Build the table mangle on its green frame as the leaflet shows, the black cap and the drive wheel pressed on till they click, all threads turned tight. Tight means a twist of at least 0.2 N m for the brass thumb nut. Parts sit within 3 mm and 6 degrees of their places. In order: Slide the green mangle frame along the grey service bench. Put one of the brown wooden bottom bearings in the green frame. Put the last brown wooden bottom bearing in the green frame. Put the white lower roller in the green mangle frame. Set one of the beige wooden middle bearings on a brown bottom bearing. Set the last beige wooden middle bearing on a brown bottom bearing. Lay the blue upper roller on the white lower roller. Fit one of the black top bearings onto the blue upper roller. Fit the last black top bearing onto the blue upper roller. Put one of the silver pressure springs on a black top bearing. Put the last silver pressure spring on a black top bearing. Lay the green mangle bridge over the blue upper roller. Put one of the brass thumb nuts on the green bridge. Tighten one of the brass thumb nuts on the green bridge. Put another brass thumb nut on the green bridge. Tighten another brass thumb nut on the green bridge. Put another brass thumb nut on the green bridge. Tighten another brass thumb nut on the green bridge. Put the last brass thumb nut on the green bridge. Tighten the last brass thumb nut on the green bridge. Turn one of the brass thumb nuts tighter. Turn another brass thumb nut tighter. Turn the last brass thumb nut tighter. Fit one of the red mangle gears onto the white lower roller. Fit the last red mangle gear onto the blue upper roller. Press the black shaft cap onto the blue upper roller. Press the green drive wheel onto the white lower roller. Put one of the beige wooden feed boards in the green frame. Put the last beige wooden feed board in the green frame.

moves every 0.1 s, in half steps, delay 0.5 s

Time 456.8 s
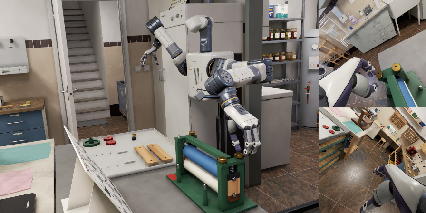C512 R480528800500600500407500464096t515488623i521606624m504606625r487607622l472604602e493462735 L556577453500600500444500583024t512469623i523429625m506431625r490459566l479461560e599527537

L548502503m500501500
L553502525
L551502533
L529502543t493496499
L495502547t493492499
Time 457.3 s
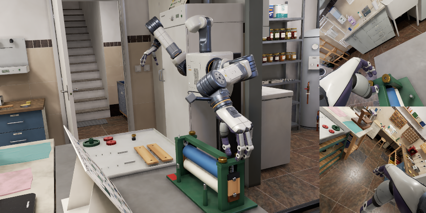C512 R479528800500600500407500464096t515488623i521606624m504606625r487607622l472604602e493462735 L550577444500600500444500583028t514475624i524433625m507431625r490459566l479461560e583523535

L462500526t498497500
L451500496t500499500
L447498475
L444496467
L472498459t501501500i500506499
